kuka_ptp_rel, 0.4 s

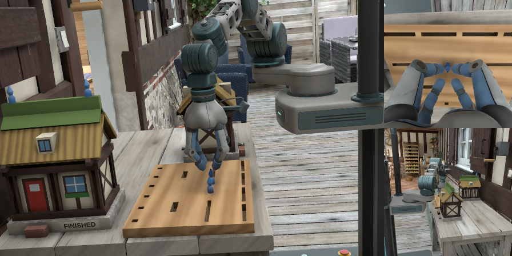R joints 43 -108 54 68 0 59 23, 388 337 84, 0 0 -100, 74 67 0, 28, tips 0 -24 158, 24 0 158, 0 24 157, -23 0 158. Torso joints 585. Base. Camera 337 1417 460, 8 -96 -25, -99 -5 -10

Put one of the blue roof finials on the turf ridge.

PTP_REL {A1 0.02, A2 -0.12, A3 2.78, A4 0.89, A5 0.14, A6 -4.06, A7 0.49}
GRIP(28.4)
